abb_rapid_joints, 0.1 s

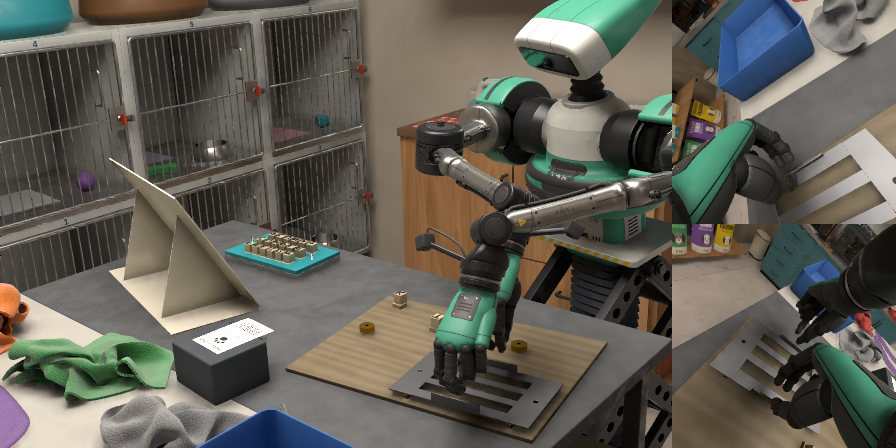R joints 99 -12 -95 64 -120 66 -118, 533 228 72, -1 0 -100, 93 36 -1, 14, tips 15 32 124, 23 61 125, 6 62 125, -10 40 66, -22 39 59. L joints 110 41 -111 72 79 -63 57, 662 271 68, -14 -6 -99, -93 -34 15, 14, tips 15 -32 125, 24 -61 126, 6 -61 125, -10 -40 66, -22 -39 60. Torso joints 224. Base. Camera 1383 1053 667, -53 -79 -32, -82 57 -6
T_ROB_R: MoveAbsJ [98.8,-11.6,-94.6,64.1,-119.6,66.1,-117.5], vmax, fine, tool0;
T_ROB_R: g_MoveTo 14.1;
T_ROB_R: Set_thumb [15.0,32.3,124.3];
T_ROB_R: Set_index [23.4,61.4,125.3];
T_ROB_R: Set_middle [5.9,61.6,125.5];
T_ROB_R: Set_ring [-10.0,40.5,66.3];
T_ROB_R: Set_little [-21.5,39.4,59.2];
T_ROB_L: MoveAbsJ [109.8,40.7,-110.9,72.0,79.1,-62.5,56.8], vmax, fine, tool0;
T_ROB_L: g_MoveTo 14.0;
T_ROB_L: Set_thumb [15.1,-32.3,124.5];
T_ROB_L: Set_index [23.6,-61.1,125.6];
T_ROB_L: Set_middle [5.9,-61.5,125.4];
T_ROB_L: Set_ring [-9.9,-40.1,66.4];
T_ROB_L: Set_little [-21.7,-38.8,60.0];
Set_torso [224.1];
Set_base [0.0,0.0,0.0];

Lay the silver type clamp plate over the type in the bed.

T_ROB_R: MoveAbsJ [98.8,-11.2,-94.6,64.5,-119.7,66.1,-117.4], vmax, fine, tool0;
T_ROB_R: g_MoveTo 14.0;
T_ROB_R: Set_thumb [14.9,32.7,124.0];
T_ROB_R: Set_index [24.0,61.6,125.9];
T_ROB_R: Set_middle [5.9,61.6,125.0];
T_ROB_R: Set_ring [-10.1,40.2,65.9];
T_ROB_R: Set_little [-21.3,39.3,59.1];
T_ROB_L: MoveAbsJ [109.8,40.7,-110.9,71.8,79.1,-62.5,56.7], vmax, fine, tool0;
T_ROB_L: Set_thumb [15.2,-32.0,124.6];
T_ROB_L: Set_index [23.6,-61.4,125.8];
T_ROB_L: Set_middle [5.9,-61.7,125.4];
T_ROB_L: Set_ring [-9.8,-40.3,65.7];
T_ROB_L: Set_little [-21.5,-38.7,59.6];
Set_base [0.0,-0.2,0.0];
